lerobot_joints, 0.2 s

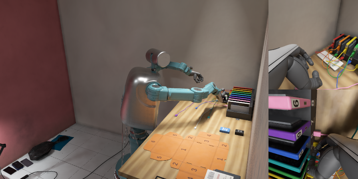R joints 97 -2 -89 54 -134 48 52, 777 63 82, 94 34 -6, -6 -1 -100, 2, tips 17 35 106, 19 58 109, 7 45 63. L joints 113 68 -91 126 -130 66 -63, 594 251 159, 38 -49 -79, -79 -61 0, 10, tips 18 -29 106, 17 -65 108, 7 -44 74. Torso joints 154. Base. Camera -28 -1630 804, 1 94 -34, 100 -2 -5
{"right_j1.pos": 97.3, "right_j2.pos": -1.8, "right_j3.pos": -89.3, "right_j4.pos": 53.9, "right_j5.pos": -134.1, "right_j6.pos": 47.8, "right_j7.pos": 52.0, "right_grip.pos": 2, "right_thumb_x.pos": 17.2, "right_thumb_y.pos": 34.9, "right_thumb_z.pos": 106.5, "right_index_x.pos": 19.1, "right_index_y.pos": 58.0, "right_index_z.pos": 108.6, "right_middle_x.pos": 6.6, "right_middle_y.pos": 45.5, "right_middle_z.pos": 62.6, "left_j1.pos": 112.9, "left_j2.pos": 68.4, "left_j3.pos": -90.8, "left_j4.pos": 125.7, "left_j5.pos": -129.6, "left_j6.pos": 65.9, "left_j7.pos": -63.2, "left_grip.pos": 10, "left_thumb_x.pos": 17.7, "left_thumb_y.pos": -29.5, "left_thumb_z.pos": 106.3, "left_index_x.pos": 17.5, "left_index_y.pos": -65.0, "left_index_z.pos": 107.7, "left_middle_x.pos": 6.6, "left_middle_y.pos": -43.9, "left_middle_z.pos": 73.8, "t1.pos": 154.2, "forward.pos": 0.0, "left.pos": 0.0, "turn_left.pos": 0.0}

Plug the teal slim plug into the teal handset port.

{"right_j1.pos": 97.3, "right_j2.pos": -1.8, "right_j3.pos": -89.2, "right_j4.pos": 53.6, "right_j5.pos": -133.9, "right_j6.pos": 47.7, "right_j7.pos": 51.6, "right_grip.pos": 5, "right_thumb_x.pos": 16.2, "right_thumb_y.pos": 32.9, "right_thumb_z.pos": 106.5, "right_index_x.pos": 18.1, "right_index_y.pos": 60.9, "right_index_z.pos": 108.6, "right_middle_x.pos": 6.6, "right_middle_y.pos": 45.5, "right_middle_z.pos": 62.5, "left_j1.pos": 112.8, "left_j2.pos": 68.4, "left_j3.pos": -90.8, "left_j4.pos": 125.7, "left_j5.pos": -129.6, "left_j6.pos": 65.8, "left_j7.pos": -63.2, "left_grip.pos": 11, "left_thumb_x.pos": 17.7, "left_thumb_y.pos": -29.4, "left_thumb_z.pos": 106.3, "left_index_x.pos": 18.0, "left_index_y.pos": -64.8, "left_index_z.pos": 107.7, "left_middle_x.pos": 6.6, "left_middle_y.pos": -43.3, "left_middle_z.pos": 73.9, "t1.pos": 154.3, "forward.pos": -0.1, "left.pos": 0.2, "turn_left.pos": 0.0}
